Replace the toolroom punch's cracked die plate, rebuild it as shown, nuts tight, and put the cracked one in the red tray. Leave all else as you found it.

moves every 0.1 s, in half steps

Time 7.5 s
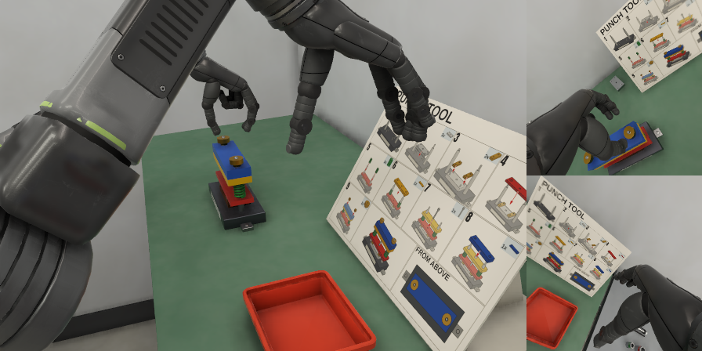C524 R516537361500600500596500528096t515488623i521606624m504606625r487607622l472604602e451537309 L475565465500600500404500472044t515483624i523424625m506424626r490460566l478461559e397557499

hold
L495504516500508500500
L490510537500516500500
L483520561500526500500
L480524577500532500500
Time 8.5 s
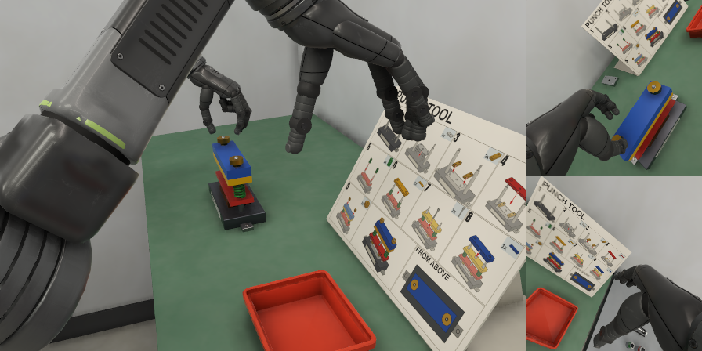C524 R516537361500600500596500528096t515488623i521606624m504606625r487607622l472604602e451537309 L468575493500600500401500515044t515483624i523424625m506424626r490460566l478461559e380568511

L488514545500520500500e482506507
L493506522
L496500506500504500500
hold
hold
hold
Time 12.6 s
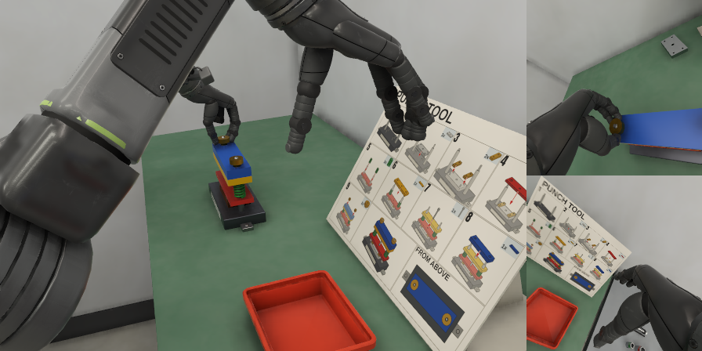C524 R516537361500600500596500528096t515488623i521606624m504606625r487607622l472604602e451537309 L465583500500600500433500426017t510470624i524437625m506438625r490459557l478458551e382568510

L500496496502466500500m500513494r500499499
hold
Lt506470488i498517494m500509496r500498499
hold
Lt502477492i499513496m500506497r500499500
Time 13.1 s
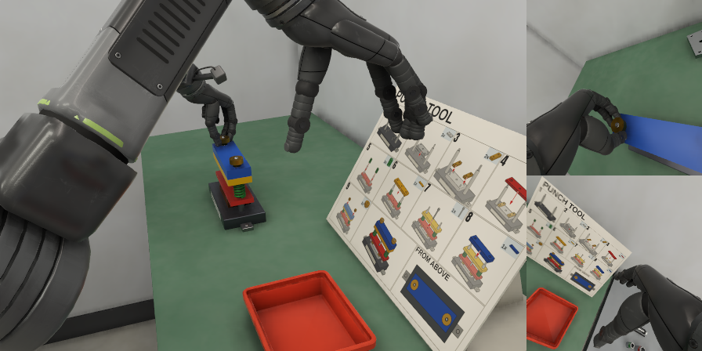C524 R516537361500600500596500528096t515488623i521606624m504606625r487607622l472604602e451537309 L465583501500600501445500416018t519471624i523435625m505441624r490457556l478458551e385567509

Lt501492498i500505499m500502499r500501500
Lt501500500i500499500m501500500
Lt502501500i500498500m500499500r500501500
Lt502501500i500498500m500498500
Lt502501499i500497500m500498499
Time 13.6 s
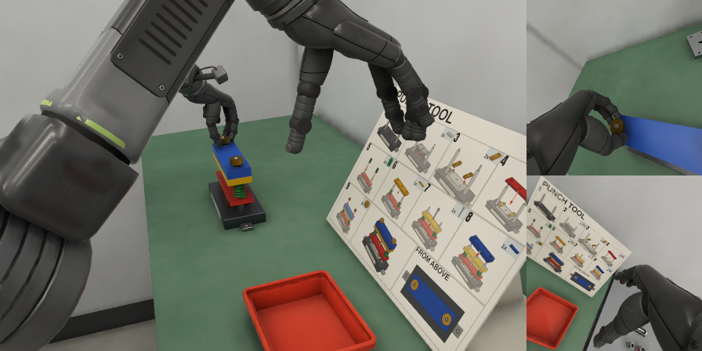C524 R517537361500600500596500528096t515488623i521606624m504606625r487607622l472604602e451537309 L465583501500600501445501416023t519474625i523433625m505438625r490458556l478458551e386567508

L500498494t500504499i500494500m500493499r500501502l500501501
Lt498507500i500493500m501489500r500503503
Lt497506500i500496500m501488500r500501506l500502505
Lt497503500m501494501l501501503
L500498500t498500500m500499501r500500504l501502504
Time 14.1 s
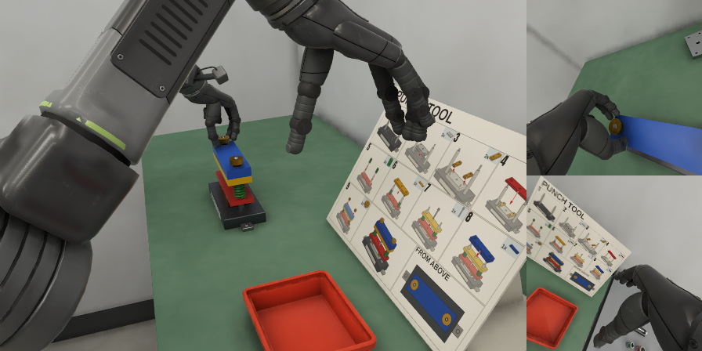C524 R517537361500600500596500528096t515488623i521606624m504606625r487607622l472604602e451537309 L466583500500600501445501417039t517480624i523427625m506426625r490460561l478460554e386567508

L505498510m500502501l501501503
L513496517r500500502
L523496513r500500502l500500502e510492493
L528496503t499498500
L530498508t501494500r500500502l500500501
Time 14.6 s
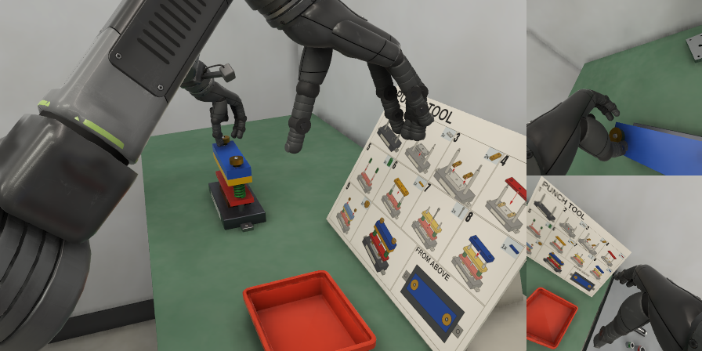C524 R516537361500600500596500528096t515488623i521606624m504606625r487607622l472604602e451537309 L469583502499600501444500417044t514486625i523427625m506427626r490460565l479461558e388566507

L527498519t501492500l500500501
L516498531t501490499
L500498536t499490499
L482496533t497492499
L469496526t496495499
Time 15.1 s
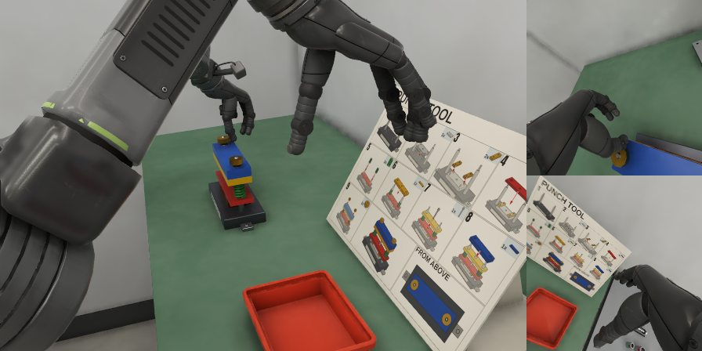C524 R517537361500600500596500528096t515488623i521606624m504606625r487607622l472604602e451537309 L473583509500600501445500417034t519476624i523427625m506427626r490460566l479461559e389566507

L462498510t495499500
L462498494t495503500
L471498480t497505501
L482500469t498508501
L498500462t500510501
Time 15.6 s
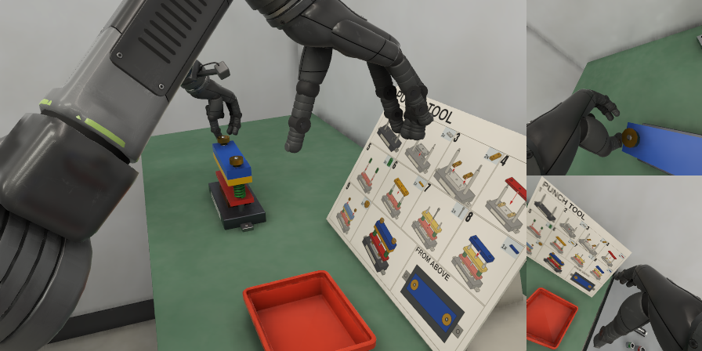C524 R516537361500600500596500528096t515488623i521606624m504606625r487607622l472604602e451537309 L466583508500600501445501417030t511472623i523427625m506427626r490460566l479461559e383567509

L512498463t502510501
L524496471t505508501
L533496484t508504501
L536498502t510499501
L531498518t509494500
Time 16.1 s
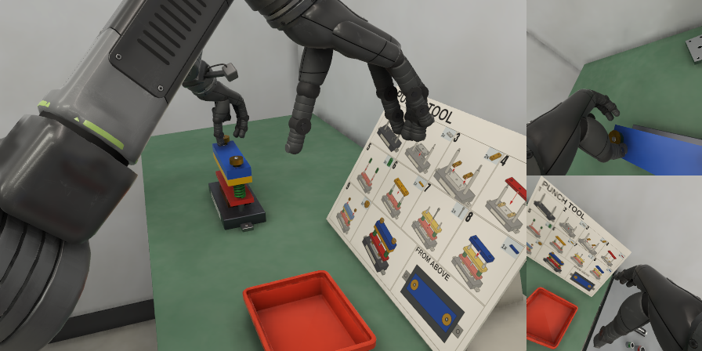C524 R516537360500600500596500528096t515488623i521606624m504606625r487607622l472604602e451537309 L471583503499600501444500417047t514489625i523427625m506427626r490460566l479461559e389566506

L516498531t505491500e500490498
L500496534t501491500e490494505
L482494531t499493500
L471498522t496496500
L462498510t494499499
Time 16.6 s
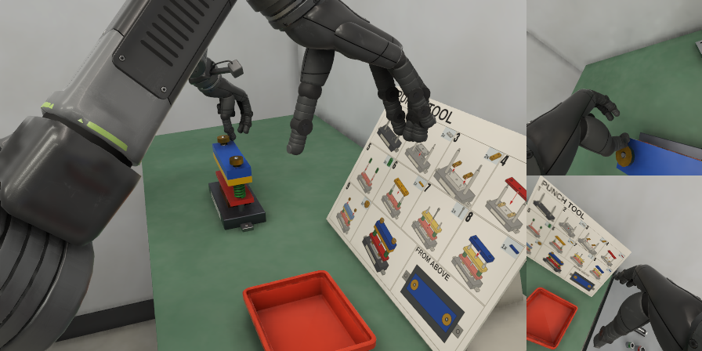C524 R517537360500600500596500528096t515488623i521606624m504606625r487607622l472604602e451537309 L473583509500600501445500417034t522476624i523427625m506427626r490460566l479461559e387566507

L462500494t492503500
L469500478t492507500
L480500467t494511501
L496498460t497513501
L512498461t500511502
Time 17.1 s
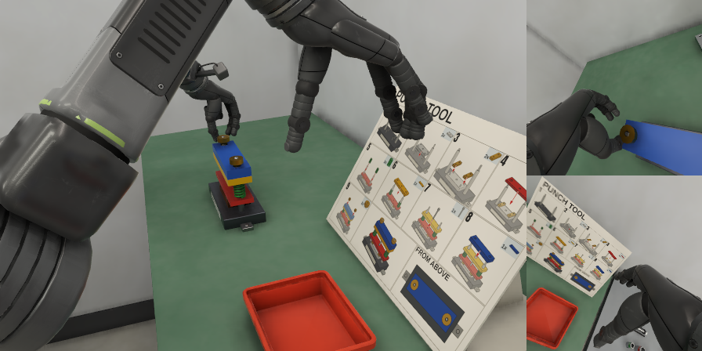C524 R516537361500600500596500528096t515488623i521606624m504606625r487607622l472604602e451537309 L465583506500600501445500417035t510477623i523427625m506427626r490460566l479461559e384567509

L526498471t503508501
L533498486t506503501
L534498502t508499501
L527496517t508494501
L514496529t506490500
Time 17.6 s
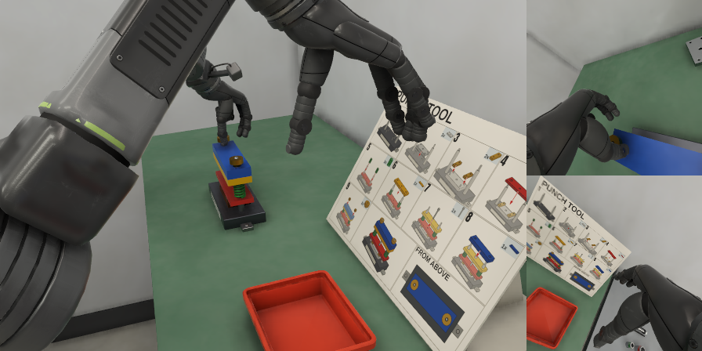C524 R517537360500600500596500528096t515488623i521606624m504606625r487607622l472604602e451537309 L473583504499600501444500417049t515491625i523427625m506427626r490460566l479461559e390566506

L502498536t503488499
L484498533t499488499
L471498526t495490499
L463498512t492495499e469498516
L460498496t491501500
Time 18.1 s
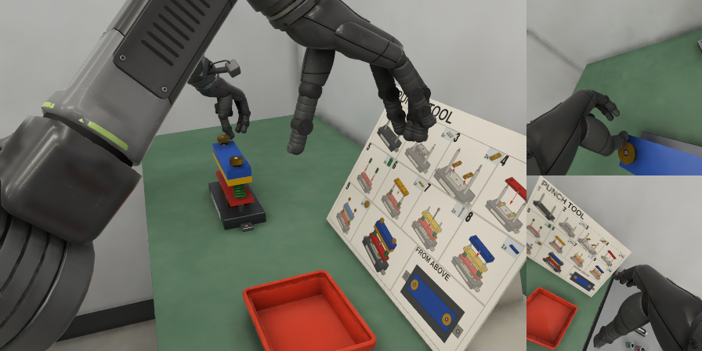C524 R517537361500600500596500528096t515488623i521606624m504606625r487607622l472604602e451537309 L471582510500600501445500417031t522473624i523427625m506427626r490460566l479461559e386566508

L467498480t492506501
L480500467t494509501
L498500462t497511502
L512498463t500511501
L526496471t504508501
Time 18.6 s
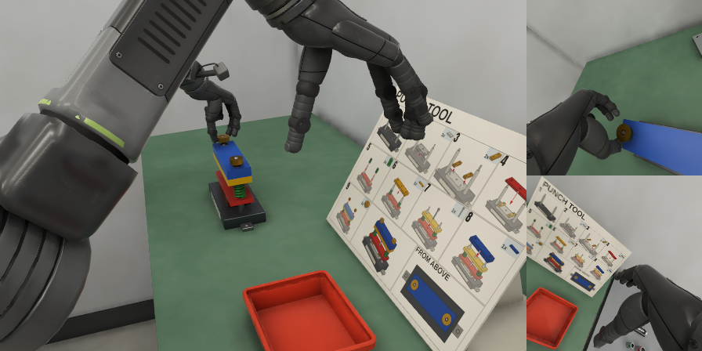C524 R516537361500600500596500528096t515488623i521606624m504606625r487607622l472604602e451537309 L466583504500600501445500417039t507480624i523427625m506427626r490460566l479461559e385566509

L533496484t507503501
L534496500t509499501
L529498516t510493501
L516498529t507489500
L500498536t503488499
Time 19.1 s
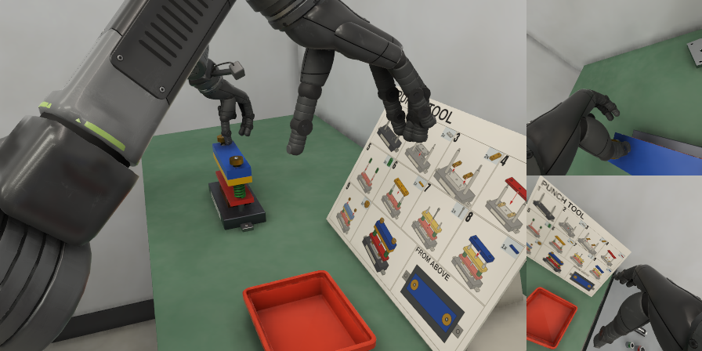C524 R517537360500600500596500528096t515488623i521606624m504606625r487607622l472604602e451537309 L474583505499600501444500417044t519486625i523427625m506427626r490460566l479461559e390566506

L484496533t499490499
L471496526t495491499
L462498510t493495499
L462500494t491501500
L469500480t492506501
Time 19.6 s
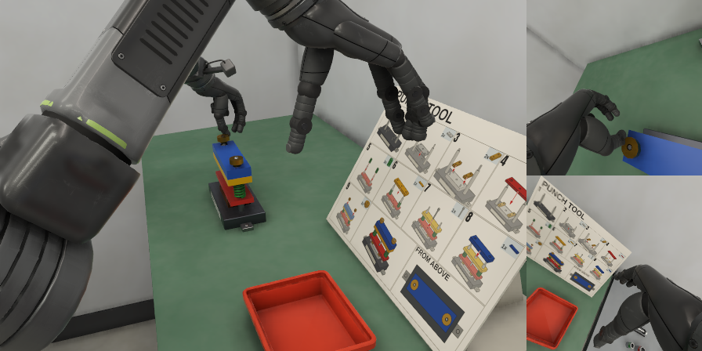C524 R516537361500600500596500528096t515488623i521606624m504606625r487607622l472604602e451537309 L468582510500600501445501417027t518469623i523427625m506427626r490460566l479461559e384567509

L480500467t494510501
L498500462t497511501e508494496
L510498461t500511501
L511496473t504509502
Lt507505502
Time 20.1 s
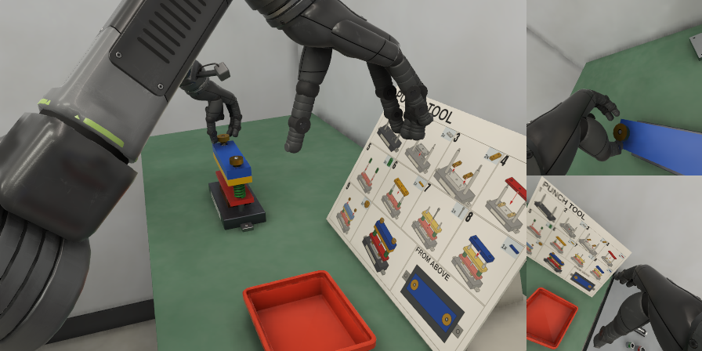C524 R516537361500600500596500528096t515488623i521606624m504606625r487607622l472604602e451537309 L467582503500600501444500417041t508483624i523427625m506427626r490460566l479461559e385566508

L502498494t508501501
Lt506498500
Lt505497500
L506496498t503496500
L520494497t502495500
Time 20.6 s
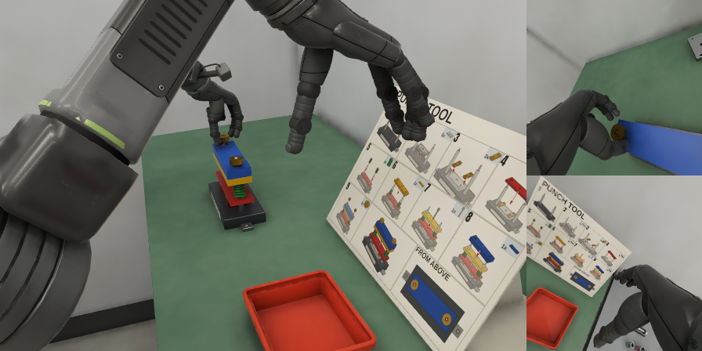C524 R516537361500600500596500528096t515488623i521606624m504606625r487607622l472604602e451537309 L468582503500600501444500417043t516485625i523427625m506427626r490460566l479461559e386566508

L530496500t501494499
L531496512t501492499
L521498525t500491499
L508496536t498492499
L490496533t497495499
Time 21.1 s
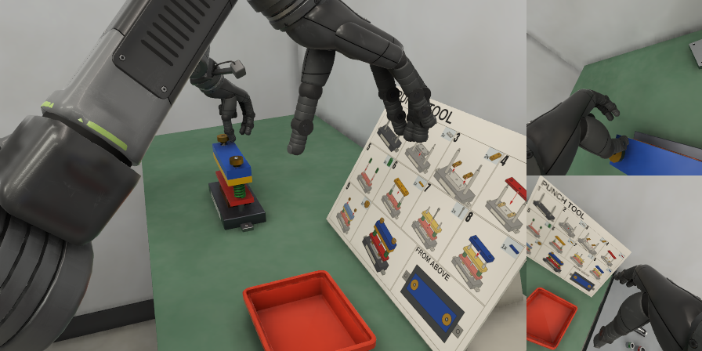C524 R517537361500600500596500528096t515488623i521606624m504606625r487607622l472604602e451537309 L474582506499600501444500417036t519478624i523427625m506427626r490460566l479461559e390565506

L475496527
L467498516t496500500
L462500502t495504500
L465500486t494506501
L474500471t495508501
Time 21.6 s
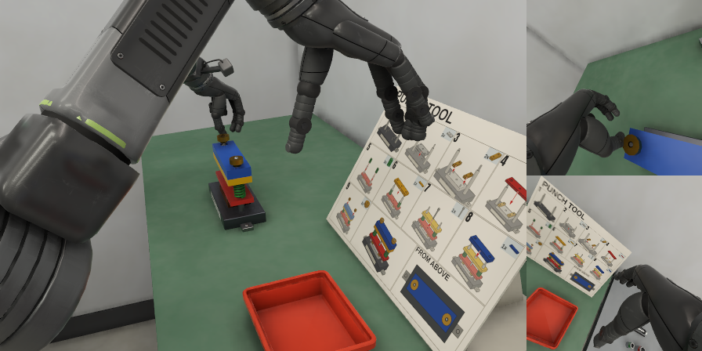C524 R516537361500600500596500528096t515488623i521606624m504606625r487607622l472604602e451537309 L467582510500600501445501417030t514472623i523427625m506427626r490460566l479461559e384566509

L488500463t498510502
L504498460t501509501
L520498469t503506501
L531498480t505504501e529492484
L534498494t507500501e527488485
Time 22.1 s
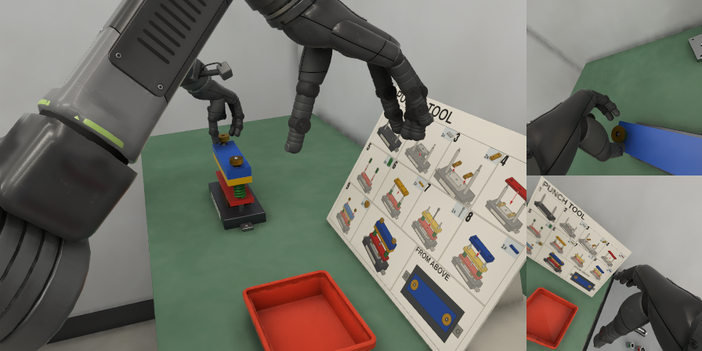C524 R516537361500600500596500528096t515488623i521606624m504606625r487607622l472604602e451537309 L469582503499600501444500417045t509487624i523427625m506427626r490460566l479461559e387566507

L531496510t508495500
L519496525t504492500
L506498534t501492499
L490498533t498493499
L475498527t496495499
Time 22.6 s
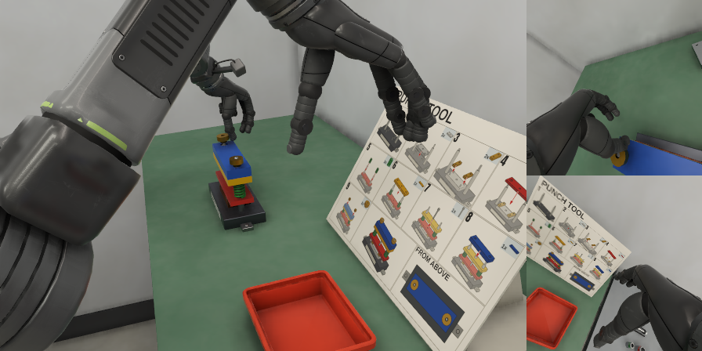C524 R517537360500600500596500528096t515488623i521606624m504606625r487607622l472604602e451537309 L474582508500600501445500417036t521478624i523427625m506427626r490460566l479461559e389565506

L467500516t494499500
L462500500t494503500
L467498484t495505501
L476498469t498506501
L490498464t500505501
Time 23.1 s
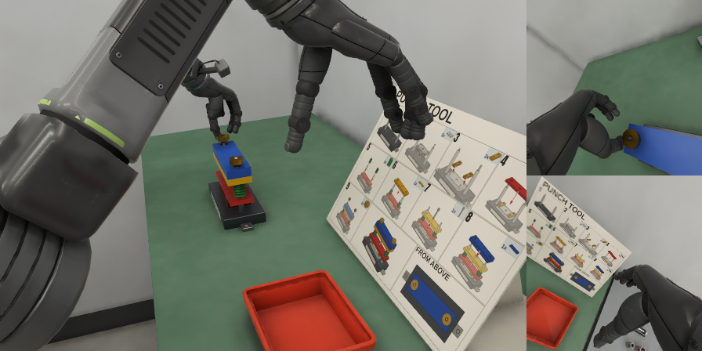C524 R516537361500600500596500528096t515488623i521606624m504606625r487607622l472604602e451537309 L466582508500600501445501417035t512477624i523427625m506427626r490460566l479461559e383566509

L506498464t502504500
L508498466
L498498470t504500500
L491498478500512500500t504498500
L491498488500534500500t502498500
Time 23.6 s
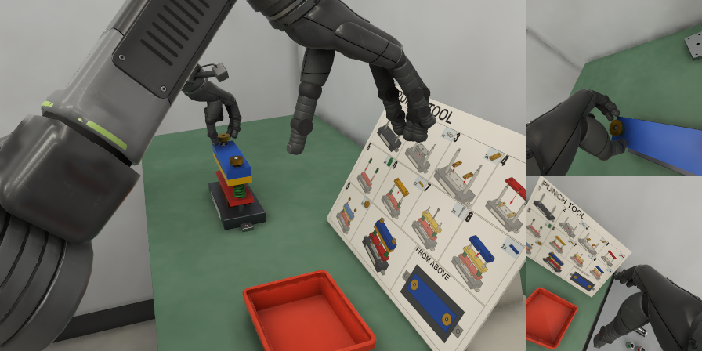C524 R517537361500600500596500528096t515488623i521606624m504606625r487607622l472604602e451537309 L466582500500600501442501419040t515482624i523427625m506427626r490460566l479461559e385567508

L494498498498550500500e467504516
L496498500498556500500
L498496500500544498500
L498498498500522498500
L498496498500506500500
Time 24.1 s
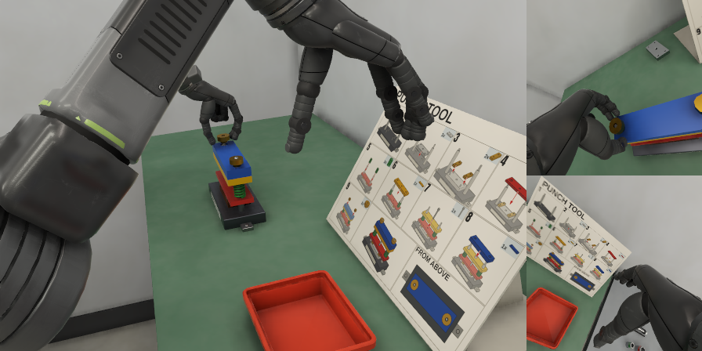C524 R516537361500600500596500528096t515488623i521606624m504606625r487607622l472604602e451537309 L465582500500600501416500445038t515480624i523427625m506427626r490460566l479461559e378568512

hold
hold
L500498498500486500500t500498500i500503500m500503500
L500498500500470500500t500492500i500509500m500509500
L500496498500450500500t500494500i500505500m500502500
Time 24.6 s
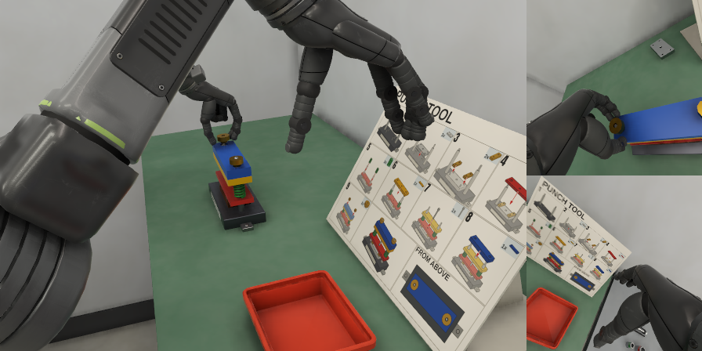C524 R516537361500600500596500528096t515488623i521606624m504606625r487607622l472604602e451537309 L465582500500600500422500438033t516478624i523430626m506430626r490460566l479461559e380568511

L500496498500436500500t500495499m500503499r500500499
L500498496500430500500t499500500i500503500m500503500r499500500e545474476
L500498496502430500500t499497500i500505500m500505500e537456474
L498496498502438500500m500505500e531452474
L498492498500452500500t500499501i500501500m500501500e523454477
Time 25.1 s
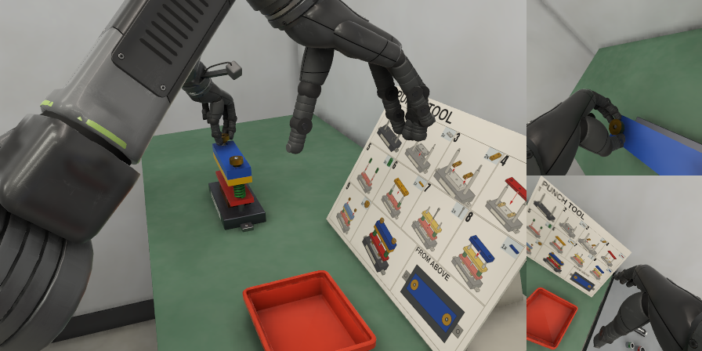C524 R517537361500600500596500528096t515488623i521606624m504606625r487607622l472604602e451537309 L466582500500600500469500405023t515474624i524435626m506435626r490460566l478461559e389560505

L496476498500474500500t501495499i500504499m500504499r500500499e515458481
Re500498502 L498452498t502488497i499507498m500507497r500500497l501499498e503452484
L496432500500502500500t502483495i499509497m499509496e497442482
L494430504500508500500r500500497l501499497e489442485
L493452514500516500500t501482495i498510497m499509497r500500497e478462497
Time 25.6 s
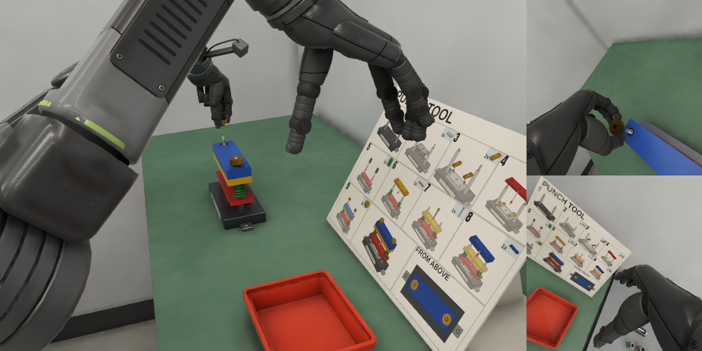C524 R516537361500600500596500528096t515488623i521606624m504606625r487607622l472604602e451537309 L465570501500600500478500402020t515472624i524437625m506436625r490460563l479460557e389547501

L489486523500526500500t501483495m500509497l500500498e467488514
L486524531500534500500r500500497l500500498
L484546533500538500500
L484554535500540498500r500499497l501499498
L484554535500540498500
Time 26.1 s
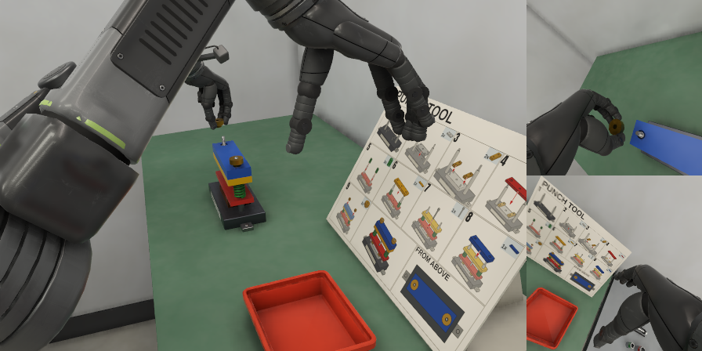C524 R517537361500600500596500528096t515488623i521606624m504606625r487607622l472604602e451537309 L463575507499600500454500411020t515472624i524437625m506437625r490460560l478460554e377551508

L482556533500542498500r500499498l500499498
L482556533500542500500
L484556533500540500500
L486560533500538500500r500499499l500499499
L485574529500534498500
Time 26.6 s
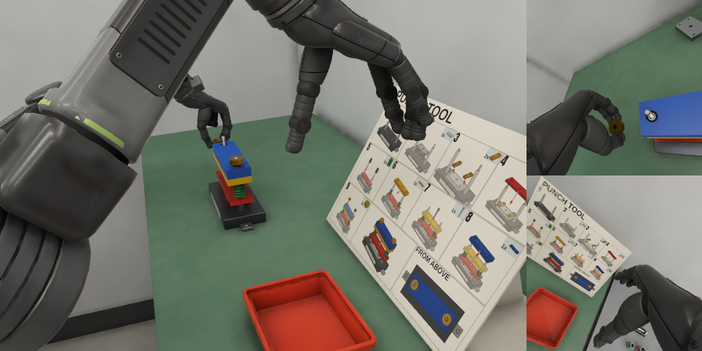C524 R516537361500600500596500528096t515488623i521606624m504606625r487607622l472604602e451537309 L459592517499600500423500436020t515472624i524437625m506437625r490459557l478459552e364562515

L487590525500530498500
L491590515500518500500r500499499
L494580504500508500500
L498556498
L498532496
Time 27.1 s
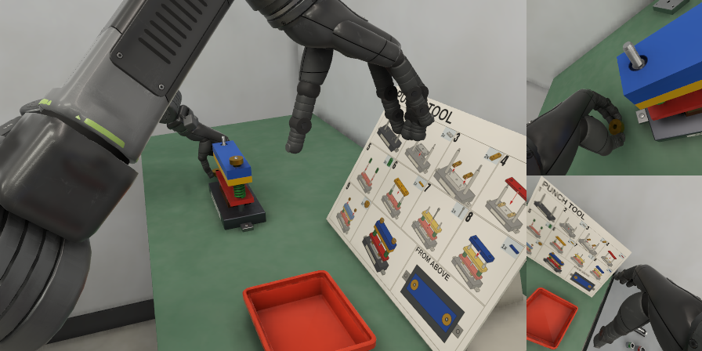C524 R516537361500600500596500528096t515488623i521606624m504606625r487607622l472604602e451537309 L457612521500600500414500449020t515472624i524437625m506437625r490458556l478458551e357570517

L500510496
hold
hold
hold
L498498498t500491498i499505499m500504499
Lt501500500i500500501m500501500
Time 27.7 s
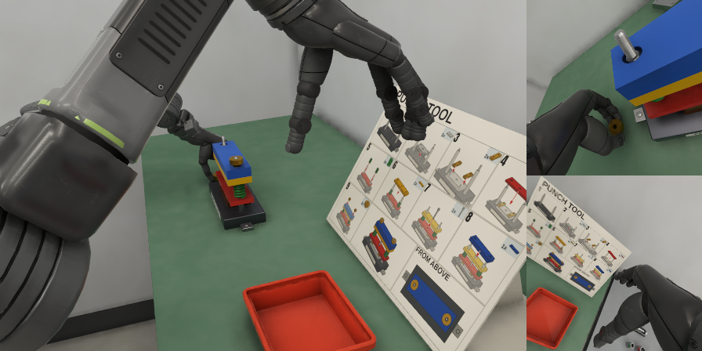C524 R516537361500600500596500528096t515488623i521606624m504606625r487607622l472604602e451537309 L457615521500600500414500448020t515472624i524437625m506436626r490457556l478458551e357571517

Lt500501500i500499500m500499500
Lt500501500i500498500m500498500
Lt500501500i500497500m500497500
Lt500502500i500497500m500497500
Lt500508499i500489499m500490499r500500503l501502502
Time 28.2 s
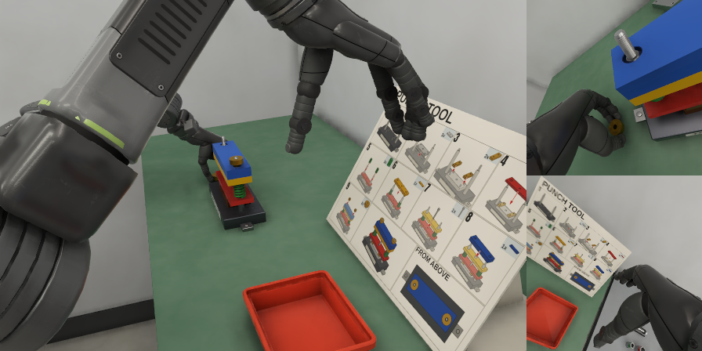C524 R516537361500600500596500528096t515488623i521606624m504606625r487607622l472604602e451537309 L457615521500600500414500448025t515475625i524435626m506434626r490457556l478458551e357571517

Lt500512499i500485499m500490499r500501504l500501503
Lt500512500i500486499r500503504l501502505
L500498498t500506500i499491499r500502505l500500504
L500484498t500499501i500497500r500501505l500500502
L498460498t500495500r500500505l500501504
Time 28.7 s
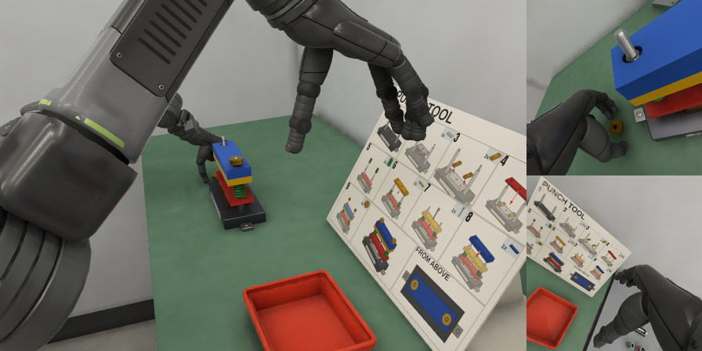C524 R516537361500600500596500528096t515488623i521606624m504606625r487607622l472604602e451537309 L457615521500600500414500448051t515487624i523418624m506424625r490460562l478460556e357571517

L498428498t501488499i500505501m500503500r500499502l501501502
L500402498t501483497i500509500m500506499r500499498l501500499e510470497
L502388494500502500500t500501500i500504500m501500500r500500501l500500501e516460495
L501382488500504500500i500501500m501497501
L508396468500512500500r500500502l500500502
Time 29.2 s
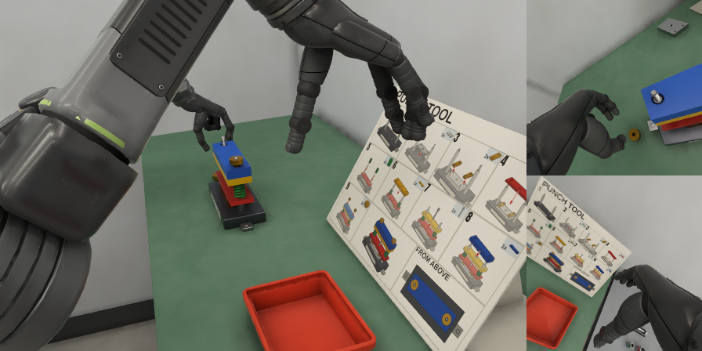C524 R516537361500600500596500528096t515488623i521606624m504606625r487607622l472604602e451537309 L457591520500600500414500450039t515479624i524424625m506425625r490460566l478461559e360563516

L517422441500524500500
L526448419502534500500
L529468406502538500500
L531482400500540500500
L531486400498540500500e539484486
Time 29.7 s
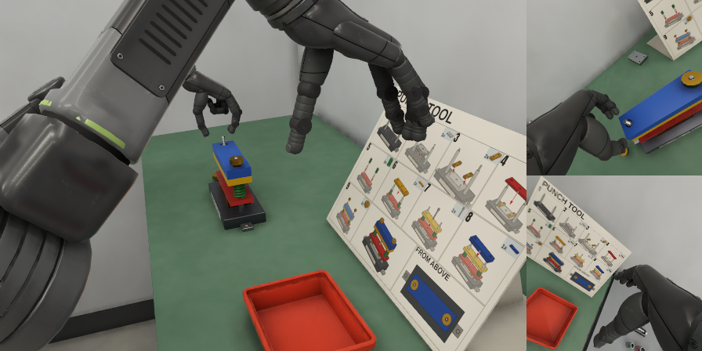C524 R517537361500600500596500528096t515488623i521606624m504606625r487607622l472604602e451537309 L464578501500600501403500476043t515482624i523424625m507424626r490460566l479461560e369559513

L531484400500540500500
L529482400500540500500
L529486402500540500500
L529486402498540500500
L526496417498534500500
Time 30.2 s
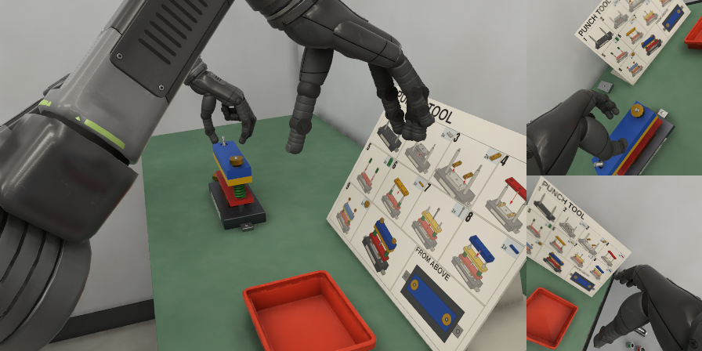C524 R517537361500600500596500528096t515488623i521606624m504606625r487607622l472604602e451537309 L472575475500600500401500512043t515482624i523424625m507424626r490460566l479461560e381555508

L519514437500524500500e529498482
L510530463500514498500
L501540484
L498538496
hold
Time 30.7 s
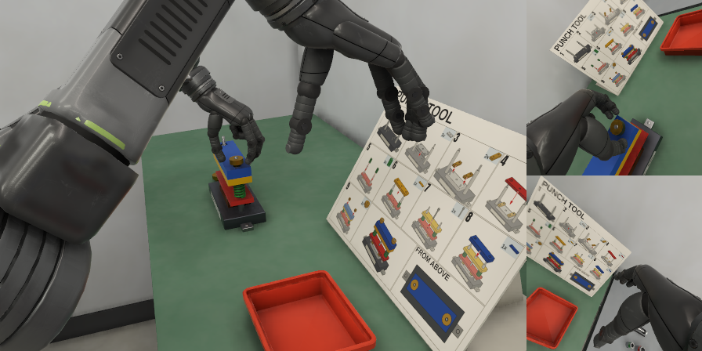C524 R516537361500600500596500528096t515488623i521606624m504606625r487607622l472604602e451537309 L475582466500600500403500524043t515482624i523424625m507423626r490460566l479461560e385557507

L498502500500500500500
L498498500
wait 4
L498498500
hold
L498498500
hold
hold
Lt500495500i500505500m500506499
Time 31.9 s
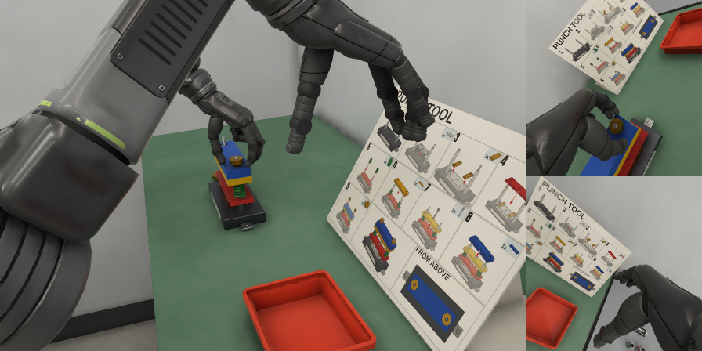C524 R517537361500600500596500528096t515488623i521606624m504606625r487607622l472604602e451537309 L475583467500600500403500524043t515482624i523424625m507423626r490460566l479461560e385558507

Lt500489500i500510500m500512500
Lt500488500i500511500m500512500
Lt500490500i500511500m500511500
Lt500498500i500504500m500501500
Lt500496498i500501499m499504498
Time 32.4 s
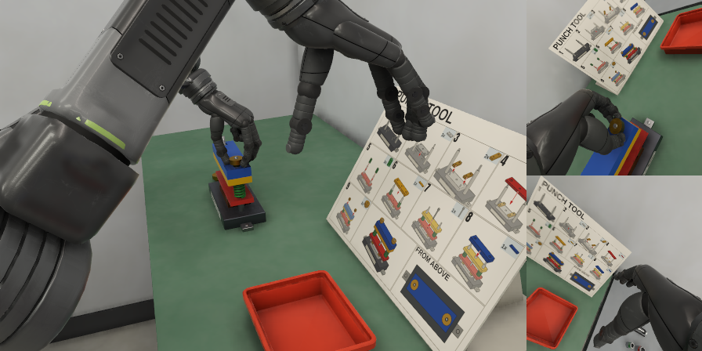C524 R517537361500600500596500528096t515488623i521606624m504606625r487607622l472604602e451537309 L475583467500600500403500524022t515472625i524435626m507435626r490460566l479461560e385558507

Lt501484495i499506498m499509496r500500497l500500498
Lt502479493i499509497m499512495
L498496500500488500500r500500497l501500497
L498496500500466500500i498509497m500512495r500500497
L498496500500450500500t502480494l501499498
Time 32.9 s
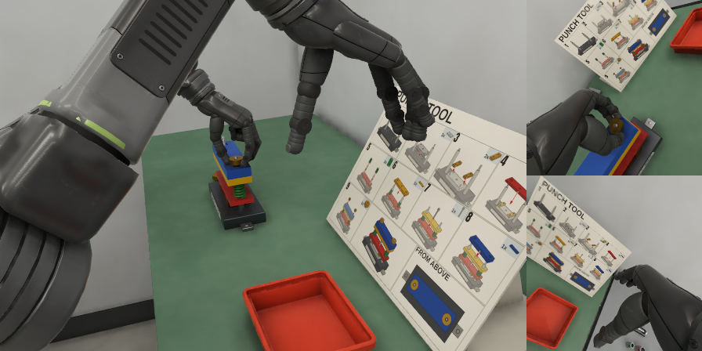C524 R517537361500600500596500528096t515488623i521606624m504606625r487607622l472604602e451537309 L475583467500600500400500509020t514470624i524436625m506435625r490460562l479460556e385557507

L498496500500448500500t503477492i498511497m500513495r500500497l500500498
L498496500500450500500t506474491i498512497m499515494r500500497l500500498
L498496502500454500500t509472489i497513496m499516493l500500498e513476485
L498496498502456500500t509472489i497514495r500499497l500499498
L498496498502456500500t510472489m499514494l500499498
